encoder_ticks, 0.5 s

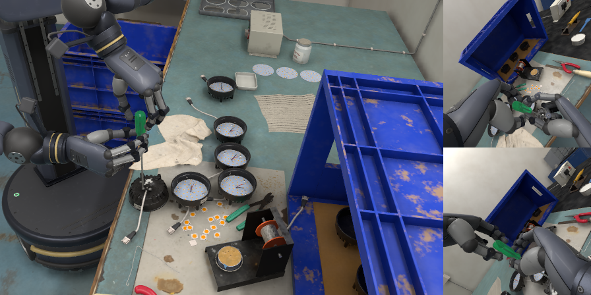R joints 51 44 -80 91 64 17 88, 597 -44 202, 9 100 1, 100 -9 0, 12, tips 16 34 124, 24 62 125, 7 60 125, -10 42 56, -22 41 51. L joints 91 3 -91 79 54 -98 100, 595 -38 245, 0 2 -100, -90 -44 -1, 32, tips 15 -24 124, 23 -70 125, 6 -71 125, -10 -41 62, -22 -40 55. Torso joints 698. Camera 1139 -360 743, -52 53 -67, 65 75 9
2628,2544,1142,3078,2772,2240,3051,12,16,34,124,24,62,125,7,60,125,-10,42,56,-22,41,51,3079,2081,1016,2946,2664,937,3181,32,15,-24,124,23,-70,125,6,-71,125,-10,-41,62,-22,-40,55,698

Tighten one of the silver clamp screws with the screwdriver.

2629,2543,1138,3075,2770,2240,3054,0,17,55,116,22,52,121,6,50,121,-10,42,56,-21,41,51,3089,2159,1068,3089,2618,932,3310,33,15,-23,125,24,-71,125,6,-72,126,-10,-41,65,-21,-40,58,698
